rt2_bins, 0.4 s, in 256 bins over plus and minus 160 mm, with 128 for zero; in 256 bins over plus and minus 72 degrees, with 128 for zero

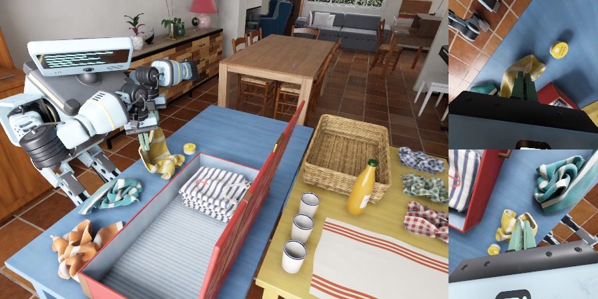R 484 -92 171, 9 1 -100, -70 -71 -7, 4. L 408 73 176, 11 0 -99, 85 51 9, 3. Base. Camera 1113 -774 740, -34 77 -54, 90 43 4

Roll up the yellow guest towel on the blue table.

0 120 125 156 134 125 102 255 141 133 155 130 124 110 255 128 128 128
